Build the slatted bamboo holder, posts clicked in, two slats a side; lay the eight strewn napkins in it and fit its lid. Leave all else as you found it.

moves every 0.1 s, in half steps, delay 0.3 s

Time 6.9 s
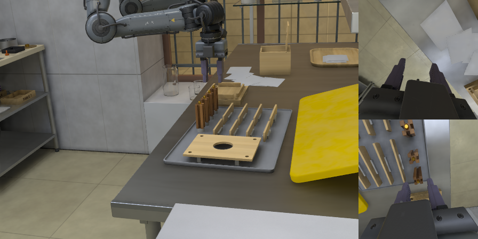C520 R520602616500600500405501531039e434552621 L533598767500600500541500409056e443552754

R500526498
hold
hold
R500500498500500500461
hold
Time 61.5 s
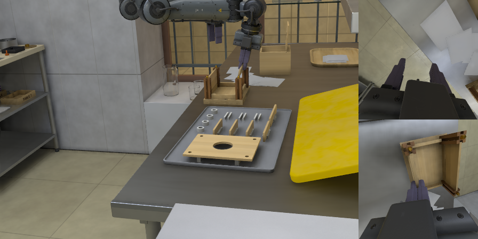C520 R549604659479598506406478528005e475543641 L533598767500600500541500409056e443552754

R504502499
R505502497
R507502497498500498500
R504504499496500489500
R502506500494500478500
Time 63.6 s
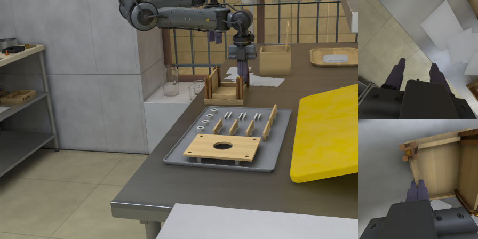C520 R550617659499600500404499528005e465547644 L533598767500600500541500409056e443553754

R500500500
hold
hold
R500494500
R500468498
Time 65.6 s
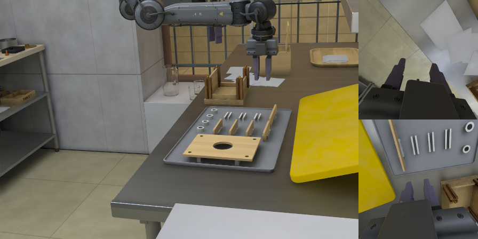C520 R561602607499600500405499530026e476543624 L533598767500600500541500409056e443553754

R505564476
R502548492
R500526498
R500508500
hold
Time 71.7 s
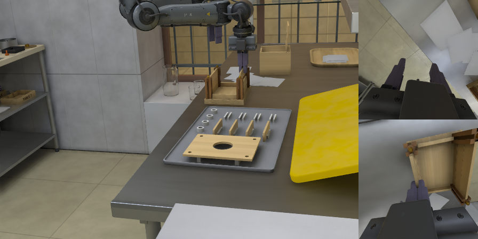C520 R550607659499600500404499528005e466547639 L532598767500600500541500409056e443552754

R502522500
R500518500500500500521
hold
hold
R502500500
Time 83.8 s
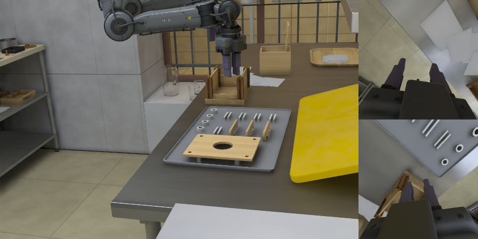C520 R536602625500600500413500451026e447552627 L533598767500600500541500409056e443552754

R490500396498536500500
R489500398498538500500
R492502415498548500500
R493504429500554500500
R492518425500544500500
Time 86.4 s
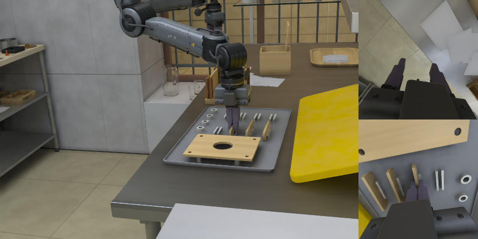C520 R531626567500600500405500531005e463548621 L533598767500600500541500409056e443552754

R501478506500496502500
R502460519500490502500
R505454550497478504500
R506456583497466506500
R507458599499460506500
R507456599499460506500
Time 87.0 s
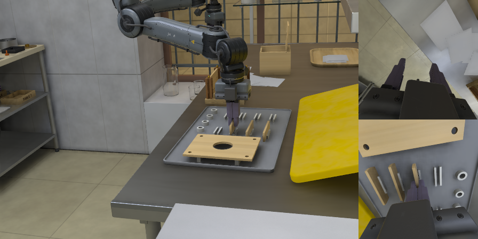C520 R531620570499600499403499526005e458549621 L533598767500600500541500409056e443552754

R507456597499460506500
R509458600499460506500
R511464600499460506500
R511468602499460506500
R511472602499460506500
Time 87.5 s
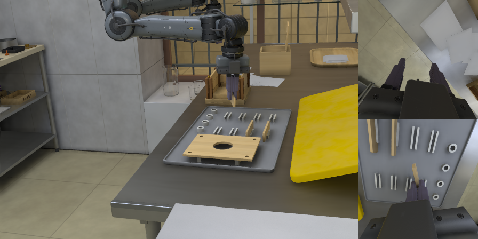C520 R533607597495600495401494489005e449551619 L532598767500600500541500409056e443552754

R511478602499458506500
R510484604497456506500
R510488606497456506500
R512492606499458506500
R512496606499458506500
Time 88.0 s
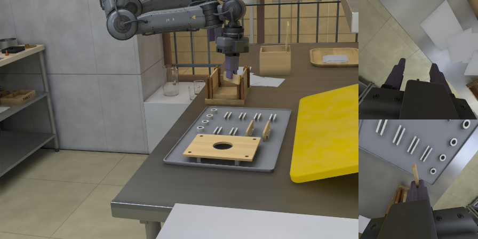C520 R536600625492599490413488452005e452551619 L533598767500600500541500409056e443552754

R512498606499458506500
R510500604497458506500
R512500604497458506500
R511500600499460506500
R510502585499464506500
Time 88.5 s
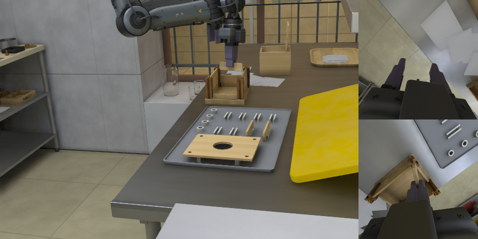C520 R539598654492598484440482422005e462549627 L532598767500600501541500409056e443552754

R507508569499470504500
R505512550500480502500
R503512537500490502500
R502506521500496500500
R501502506
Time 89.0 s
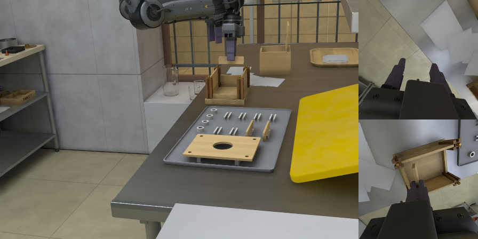C520 R541600677493598479470478407005e470546639 L533598767500600501541500409056e443552754

hold
hold
R500510500
R500520500500498500500
R500518500
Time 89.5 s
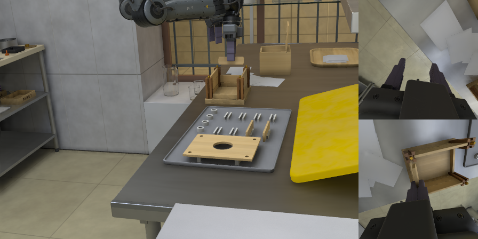C520 R541601681494598479473478406005e471545641 L532598767500600500541500409056e443552754

R500510500
R502506502
hold
R501504504
R501504506
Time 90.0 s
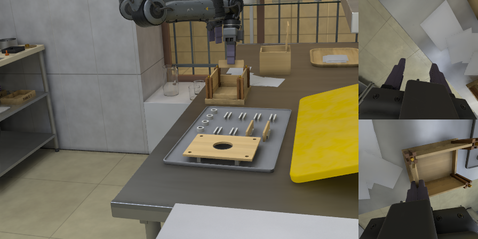C520 R542604681494597479474478406005e471545641 L533598767500600500541500409056e443552754

R501504506502500500500
R501504506
R499506504511500496500
R499506504522500494500
R498510502528500493500
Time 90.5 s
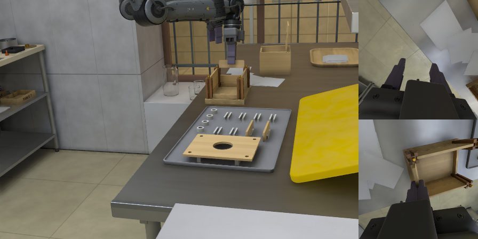C520 R542604682493597479473478406005e472544642 L533598767500600500541500409056e443552754

R500510502530500492500
R500508502520500494500
R499504504509500496500
R501500504502500498500
hold
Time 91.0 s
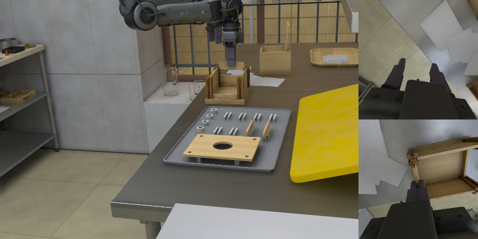C520 R542606681499600498473498404005e461549643 L532598767500600500541500409056e443552754

R501500504
R502510502
R500522502
R499522504
R500518502500500500521
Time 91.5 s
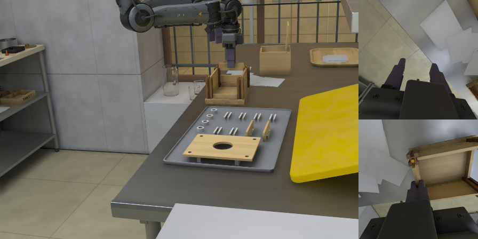C520 R542607681499600500473500404005e461549643 L533598767500600500541500409056e443552754

hold
hold
hold
hold
hold
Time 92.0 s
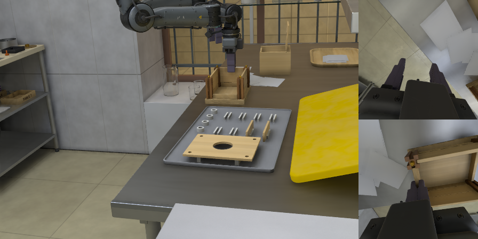C520 R542611681499600500473500404005e460549643 L533598767500600500541500409056e443552754

R500496498
R501472494500504500500
R501448482500508500500
R501444455500516500500
R500454427500524500500
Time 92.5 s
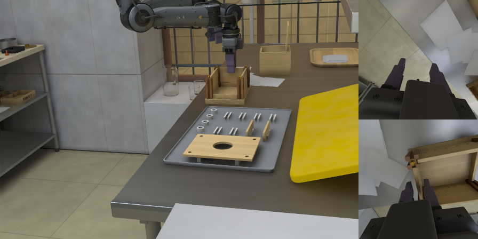C520 R542610681499600500473500404026e460549643 L532598767500600500541500409056e443552754

R499474412500532500500
R500490408500540500500
R500500404500540502500
R502502396498538500500
R500500394498538500500
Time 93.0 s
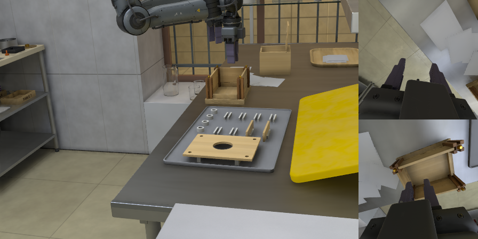C520 R542599665500600500452500412026e456551635 L533598767500600500541500409056e443552754

R498500394500538500500
R500500394500538500500
R500500394498538500500
R500500394498538502500
R500502394500538502500
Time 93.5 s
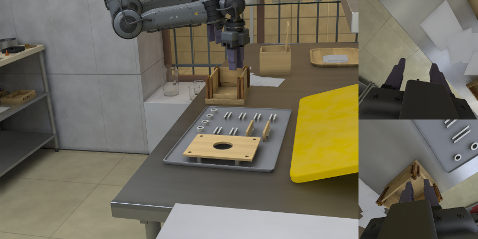C520 R542599636500600501423500436026e453551629 L532598767500600500541500409056e443552754

R502500398500540500500
R500500404498544500500
R500504414498552500500
R501508421500556500500
R500516416500546500500
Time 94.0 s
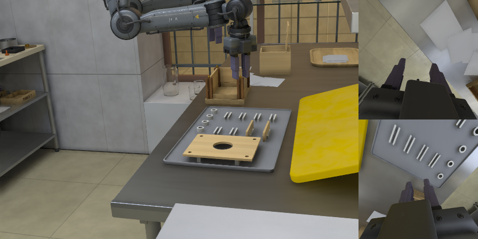C520 R542599608500600501405500469026e455551623 L533598767500600500541500409056e443552754

R500526406498532500500
R500538404498526500500
R502548409498526500500
R500554416500524500500
R500556429500520500500e534484480
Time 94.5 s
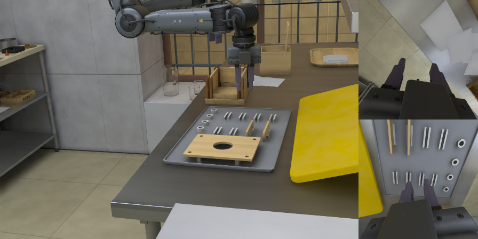C520 R542604583500600500400500510026e462548619 L532598767500600500541500409056e443552754

R500546449498516500500
R500532469498512500500
R501516486
R501506496
R500502500
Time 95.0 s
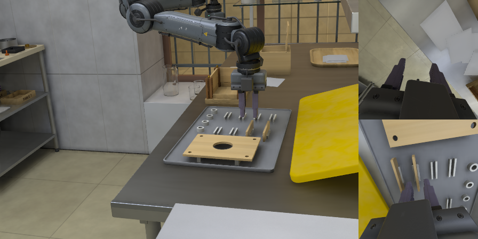C520 R542617564499600501404499530026e471544614 L532598767500600500541500409056e443553754

hold
R500502502
R500516500500502500500
R500530500
R500532500
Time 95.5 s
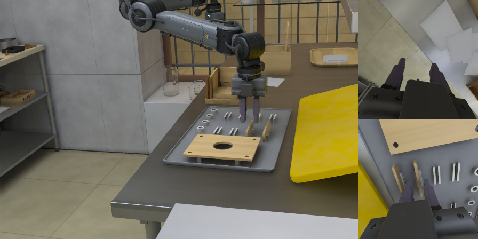C520 R542619564500600500405500531026e472544614 L533598767500600500541500409056e443553754

R500526500498500500474
R500516500
hold
hold
hold
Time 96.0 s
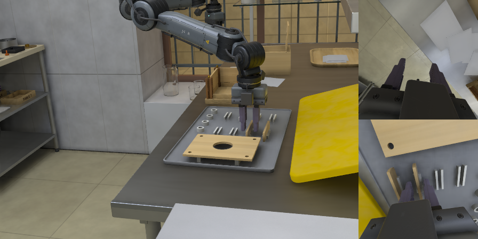C520 R542626564499600500405499532026e474543614 L532598767500600500541500409056e443553754

hold
R500496502
R499480506500496500500
R497460516500490500500
R494452542499476504500
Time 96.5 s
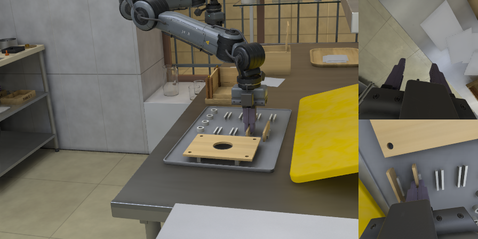C520 R542625564500600500405500532005e474543614 L533598767500600500541500409056e443553754

R489452565499460506500
R488452581497450507500
R489450588497448507500
R489450589498446508500
R488452591498444510500
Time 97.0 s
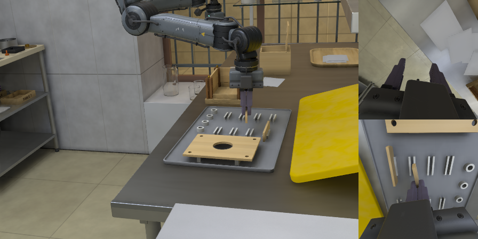C520 R540613577497600497400497505005e462548618 L533598767500600500541500409056e443553754

R488458593496442509500
R487466595497444507500
R487476597497446507500
R487482599496446509500
R488490602498446510500
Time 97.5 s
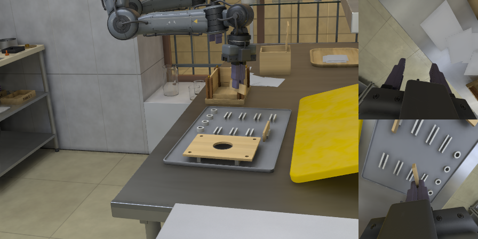C520 R537601602493599490412489455005e452551617 L533598767500600500541500409056e443553754

R489496600498448508500
R489500596497448507500
R489500586497448507500
R492504574499456506500
R494508564499466504500
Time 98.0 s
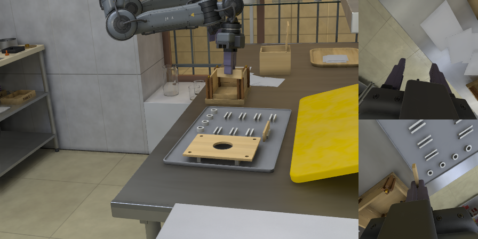C520 R533598629492598482446481418005e450551618 L532598767500600501541500409056e443553754

R496510550499476504500
R497510534500486502500
R499508518500494500500
hold
hold
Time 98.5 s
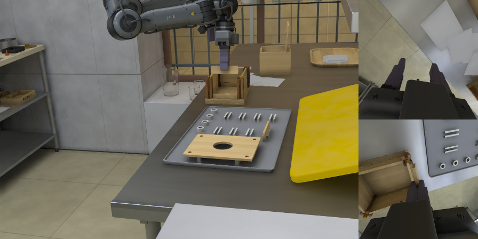C520 R532600645494598479473478406005e452551621 L533598767500600501541500409056e443553754

hold
R500510500
R498520500
R498518500
R500512500
hold
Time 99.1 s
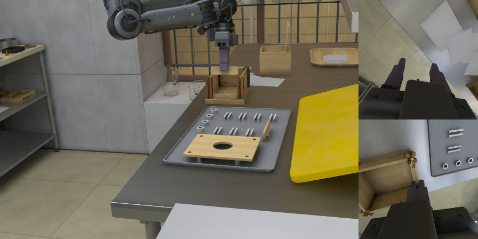C520 R532602645494598479473478406005e452551621 L533598767500600500541500409056e443553754

R502504502
R501504504
R503504507
R501504506
R501502506504500501500
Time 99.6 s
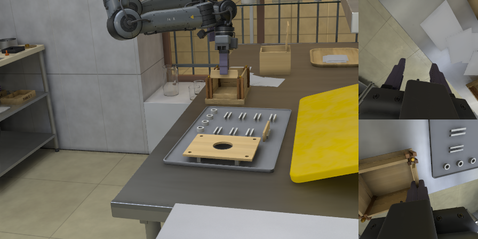C520 R532604646494597478473478406005e452551621 L532598767500600500541500409056e443553754

R501504506513500498500
R501506506522500494500
R500510502528500491500
R500510498528500491500
R498506500518500493500
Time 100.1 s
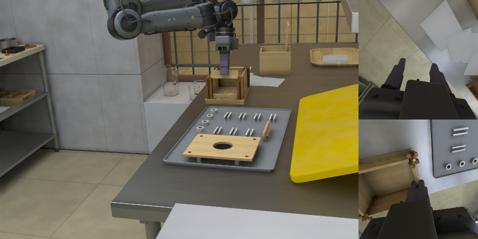C520 R532605646495599484473483405005e449552624 L533598767500600500541500409056e443553754

R500502500
hold
hold
R500520500
R500540500
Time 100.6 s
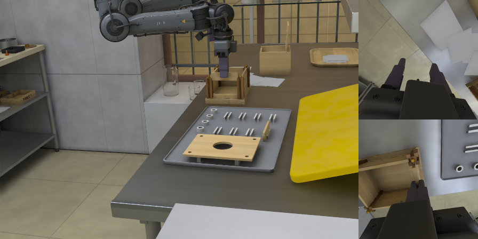C520 R532607646500600500473500404005e443553631 L532598767500600500541500409056e443553754

R500546500
R500542500
R500532500
R500522500500500500521
hold
